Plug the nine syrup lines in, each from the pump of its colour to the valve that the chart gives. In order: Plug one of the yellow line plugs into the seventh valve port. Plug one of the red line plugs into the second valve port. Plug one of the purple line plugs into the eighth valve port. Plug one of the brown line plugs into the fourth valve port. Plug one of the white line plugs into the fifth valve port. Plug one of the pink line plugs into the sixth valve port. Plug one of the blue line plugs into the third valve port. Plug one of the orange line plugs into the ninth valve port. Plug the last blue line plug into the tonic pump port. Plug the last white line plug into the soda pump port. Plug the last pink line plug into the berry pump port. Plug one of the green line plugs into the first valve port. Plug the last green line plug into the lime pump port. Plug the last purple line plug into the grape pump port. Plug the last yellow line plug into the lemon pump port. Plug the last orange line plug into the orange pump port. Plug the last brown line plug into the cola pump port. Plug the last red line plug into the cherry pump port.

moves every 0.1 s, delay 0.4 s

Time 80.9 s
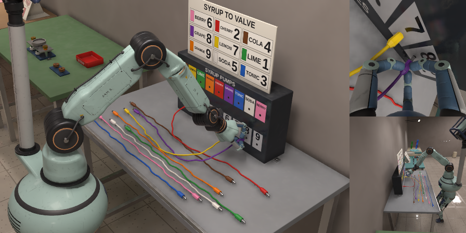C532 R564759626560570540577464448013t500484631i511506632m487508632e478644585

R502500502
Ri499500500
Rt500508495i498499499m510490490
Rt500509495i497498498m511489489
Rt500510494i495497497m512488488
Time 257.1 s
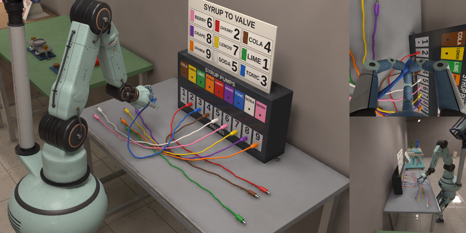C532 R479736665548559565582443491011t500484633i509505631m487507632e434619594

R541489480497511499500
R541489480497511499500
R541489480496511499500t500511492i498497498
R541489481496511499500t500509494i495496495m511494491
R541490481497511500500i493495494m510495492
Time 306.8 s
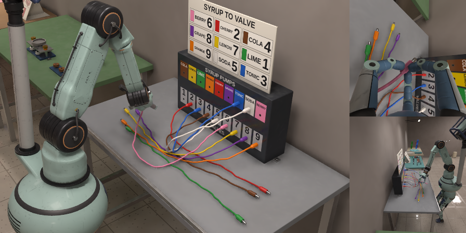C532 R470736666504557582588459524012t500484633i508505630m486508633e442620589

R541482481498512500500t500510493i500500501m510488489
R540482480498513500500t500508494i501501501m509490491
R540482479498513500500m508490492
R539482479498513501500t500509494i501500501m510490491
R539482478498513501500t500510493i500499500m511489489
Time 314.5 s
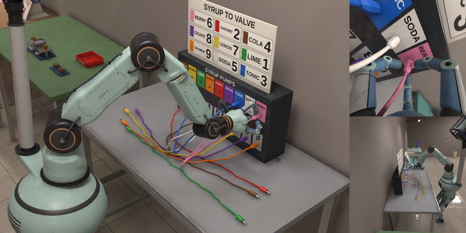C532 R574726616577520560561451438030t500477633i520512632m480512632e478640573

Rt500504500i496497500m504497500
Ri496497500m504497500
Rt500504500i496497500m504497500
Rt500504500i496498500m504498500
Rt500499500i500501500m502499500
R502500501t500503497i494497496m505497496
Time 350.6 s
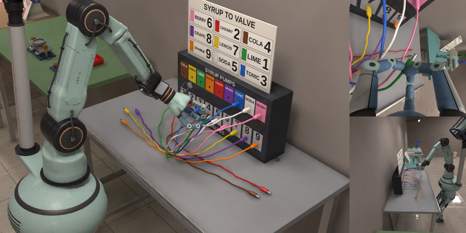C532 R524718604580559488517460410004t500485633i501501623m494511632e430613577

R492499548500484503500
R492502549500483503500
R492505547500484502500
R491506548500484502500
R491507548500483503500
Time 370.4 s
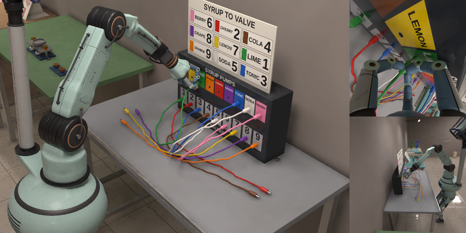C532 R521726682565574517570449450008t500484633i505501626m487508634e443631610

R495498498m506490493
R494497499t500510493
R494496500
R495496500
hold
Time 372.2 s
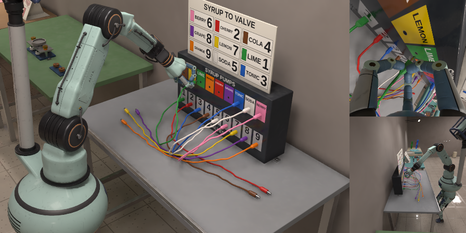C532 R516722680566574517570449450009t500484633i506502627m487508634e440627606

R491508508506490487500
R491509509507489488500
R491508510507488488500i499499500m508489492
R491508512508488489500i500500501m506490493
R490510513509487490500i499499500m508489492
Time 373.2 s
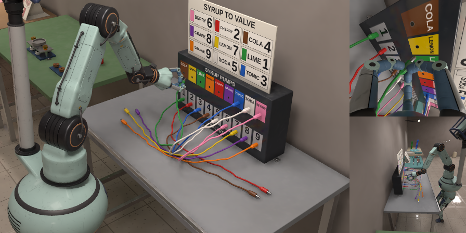C532 R505727688574541554565435461009t500484633i506502627m487508634e440629610

R485513522505482500500
R484514523502482502500i501500503
R483514524499482504500
R484513524496483506500
R485513524493484506500
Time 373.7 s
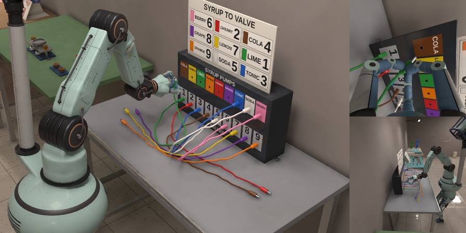C532 R497733698557527578570435471007t500484633i504501625m488508634e446638617

R484513524491485506500
R485513523489487506500
R485514523488487506500
R485515522487488506500
R485516520486489505500i501501503m510487489
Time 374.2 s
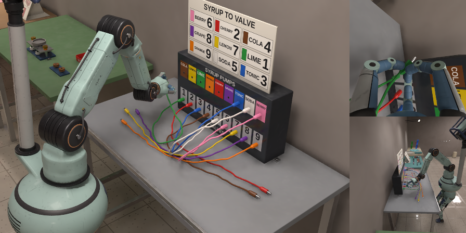C532 R487741711528536589581441498007t500484634i504501625m488508634e450642619

R484517518485490503500
R483517517485490503500
R481518515485491502500
R481518512485492501500
R481521511485491501500t500511491i502502504m509487490
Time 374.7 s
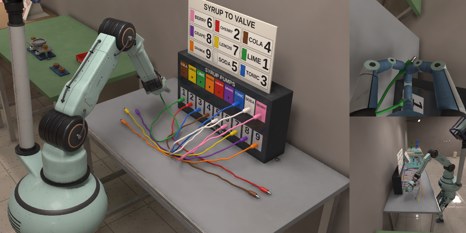C532 R478750723504558581583453530007t500484634i504501626m487508634e449647624

R484524508485492501500t500510492i503503505m508488491
R489526505488495500500t500509493i505503506m507490492
R495525502493498499500
R497521500t500510492i503502504
R498516500
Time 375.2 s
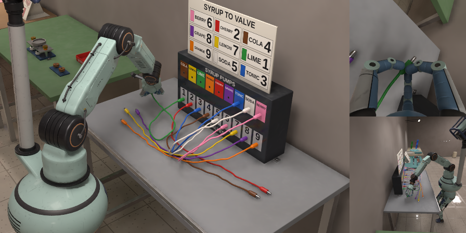C532 R467761729490578561577468555008t500484633i505501626m487508634e447656632

R499509500i499500500
hold
hold
hold
R500500500500499500500t500508495m507493495
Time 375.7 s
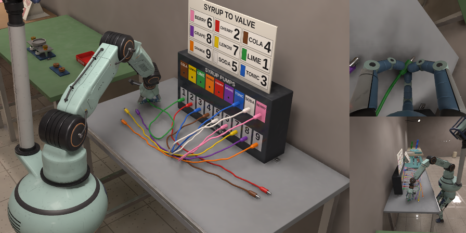C532 R465773730488584553575472560011t500484633i508504630m487508634e447663636

Rt500503498i500499500m502497498
Rt500499500i501500500m499500500
Rt500497500i503502500m497501500
Rt500495500i505503500m495502500
Rt500491500i509506502m492504499
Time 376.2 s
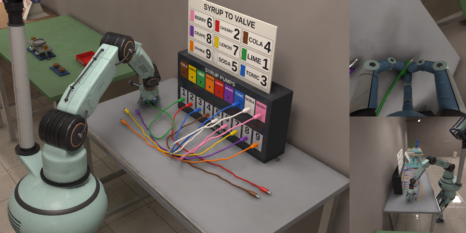C532 R465773730488584553575472560011t500485633i508504629m487508634e447663636

Rt500495499i509505502m495503499
Ri507504502m497501499
Ri504502502
Rt500501500
Ri501501501
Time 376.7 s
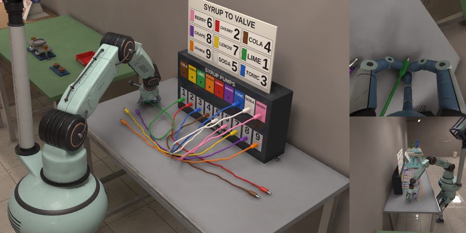C532 R465773730488584553575472560025t500477633i514508630m481511633e447663636

hold
hold
hold
hold
R500497500
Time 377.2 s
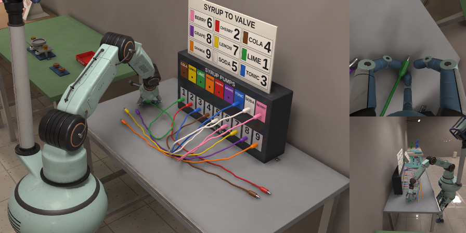C532 R465773730488584553575472560030t500477633i519511633m480512633e447663636

R500492500
R500488500
R500485499
R501479494
R503474488
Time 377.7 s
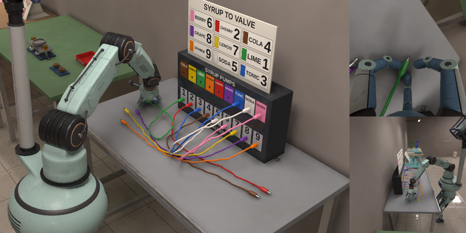C532 R465772730488584553575472560030t500477633i520511633m480512633e447662636

R504485486
R503502488
R502511494
R501510498
R500506499
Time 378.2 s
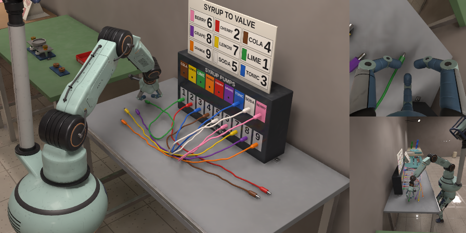C532 R466761727488584554575472560030t500477633i520511633m480512633e447654631

hold
hold
hold
R499504504500493500500
R498509508500486500500
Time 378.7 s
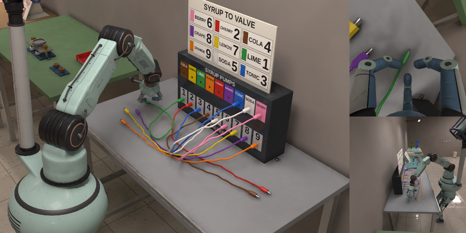C532 R466765724488584553575472560030t500477633i520511633m480512633e447655631

R497512509500484500500
R497511509500484500500
R497510506500488500500
R499509503500492500500
R500507502
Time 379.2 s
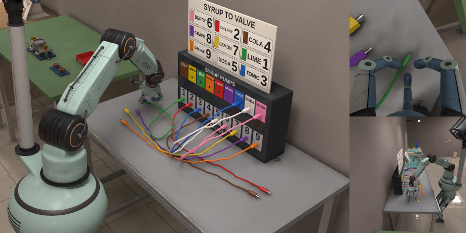C532 R465768727480584551564472572030t500477633i520511633m480512633e450661634

R500506501
R500505500
R500504500
hold
hold
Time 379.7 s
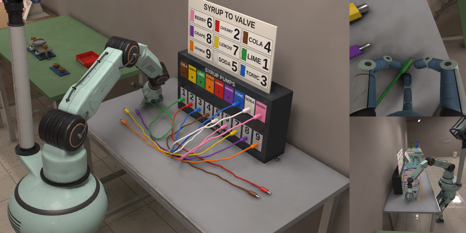C532 R464773728473584547554473580030t500477633i520511633m480512633e451668636

hold
R500501500t500505500i496497500m504498500
hold
R500502500i496497500m504498500
Rt500504500i495498500m504497500
R500502500i495498500m504497500
Rt500504500i500501500m504497500
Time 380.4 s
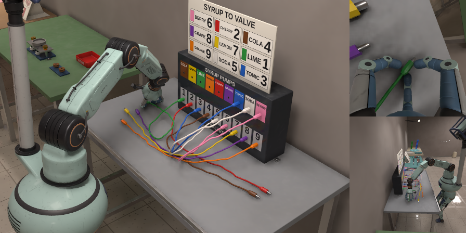C532 R464774728473584547554472579026t500480633i518510633m481511633e452668636

Rt500500499i498499499m502499499
Rt500501498i495497497m504498497
R499502500t500502497i493496496m506497495
hold
Ri494497497m505498497
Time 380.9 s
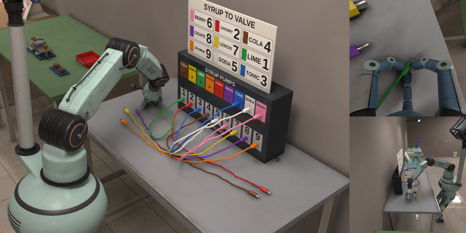C532 R464774728473584548554472579018t500484633i515509633m485508634e452669636

hold
hold
R500496499506499504500t500505497i491495495m507495495
R501490498513499508500t500506497i490494495m508495495
R502486498516500509500t500507496m509494494
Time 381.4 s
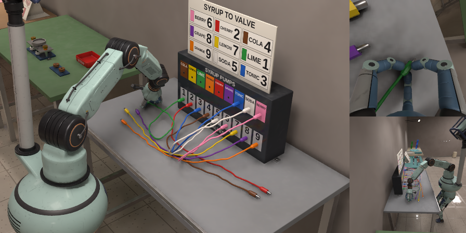C532 R464774728473584548554472579016t500484632i514508632m486508632e451669637

R501485498516500509500t500508496i495497498m509493494
R501486498515500509500i495497497m509492493
R501485498515501509500
R500482497512506506500t500508495i494496496m510491492
R498480494508511503500i496497497m509491492
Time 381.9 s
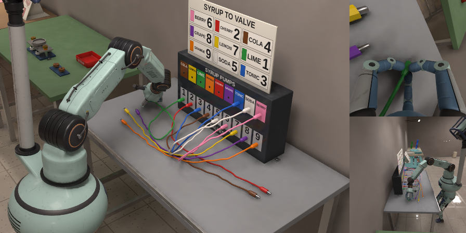C532 R464769728465570562557464574011t500485631i509505630m488508631e456667633

R496480489503515501500t500506496i498498499m506492494
R494483484500517501500
R492485479498518500500
R491487474498518500500
R490488471498518500500t500507496i497498499m507491494
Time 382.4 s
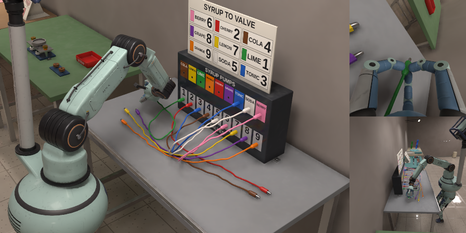C532 R464759727467551579569456557011t500485632i509505630m488508632e456658628

R490488469497518500500t500508495i496497498m508490492
R490488467497518500500t500509494i495496497m509489491
R492487467497518501500
R494485465497519501500m509489491
R497483464498519501500
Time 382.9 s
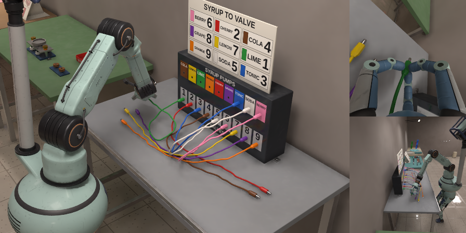C532 R460751713495554584585457532011t500485632i509505630m488508632e445640621

R502481463498518501500
R508479464497518501500
R516478467497518501500i496497497m509488490
R524477472497518502500
R532478479497518502500
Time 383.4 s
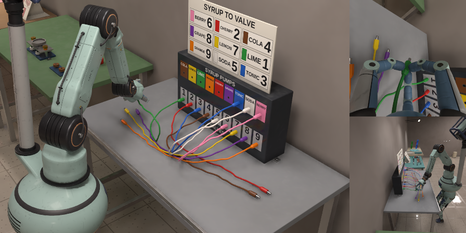C532 R458743694522558579591459504011t500485632i509505630m487508632e434626609

R539478486498517502500i497497498
R543479492498516502500
R544480496498515502500
R545481500498514502500
R546483502498514502500i498497499m509488490
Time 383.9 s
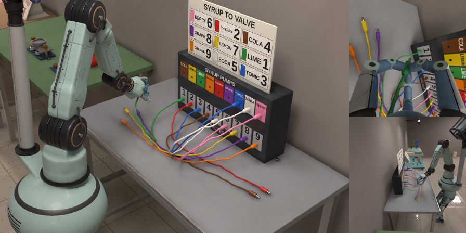C532 R471732678544562564589461477011t500485632i509505630m487507632e429617595

R547484503498514502500
R545487504498512502500
R539495504499508501500
R531505504
R522508505
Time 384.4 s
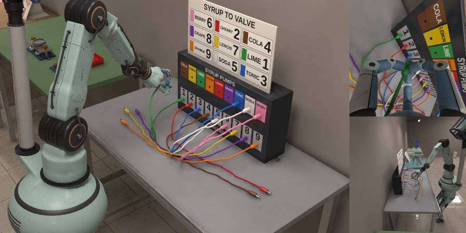C532 R496722676557567548582463455011t500485632i509505630m487507632e432618593

R514508507t500506495i502500501m507491493
R509506507
R507504506t500508495i502500502
R507502505i500500501
R506500504
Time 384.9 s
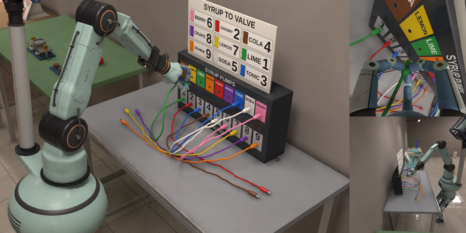C532 R513723678560569542578464448011t500485632i509505630m487507632e439622598

R504499503
R502500503
R501500502
hold
hold
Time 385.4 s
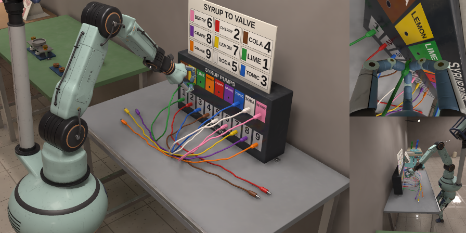C532 R517724681560568542577464448012t500485631i511505632m487508631e442624601

hold
R499501499499500494500
R499501500497500488500i498500499m506491494
R498500501497500485500i498499498
R498500501498500484500t500507496
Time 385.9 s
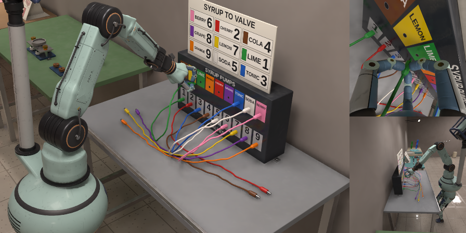C532 R517724681560568542577464448012t500485631i511505632m487508631e442625601

R499500501498500484500t500507495
R499500501497500485500
R499500501497500485500t500507496i499500500
R499500501498500486500
R499500501499500491500t500508495i498499499m507490493
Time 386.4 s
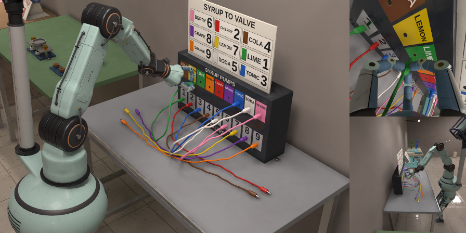C532 R517724682575552540566443451012t500485631i511505631m487508631e441627606

R500500500t500507496i499500500m506491494
hold
hold
hold
hold
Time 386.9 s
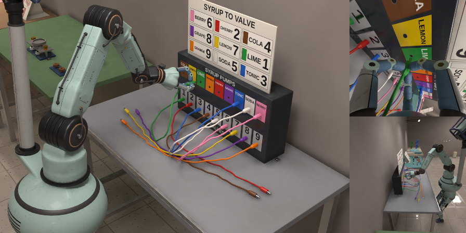C532 R516723682584538539554430453012t500485631i511505632m487508631e441630610

hold
R502501500498499498500
R504503501497497496500
R505503501496496496500
R505503501496496497500
R505502501497497497500
R505502500498498497500
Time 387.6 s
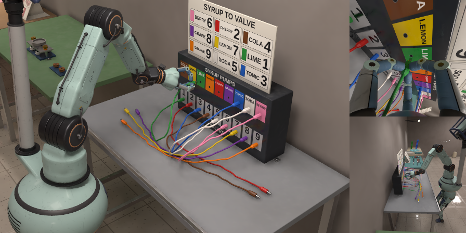C532 R517724682584537539552427456012t500485631i511505632m487508631e441631611

R504501501
R503501501
R503500501
R503500501
R503500502
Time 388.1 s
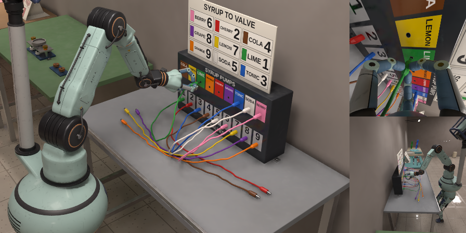C532 R520725683584535542551422462012t500485631i511505632m487508631e444632612

R502501502
hold
R501500500
Ri498499499
hold
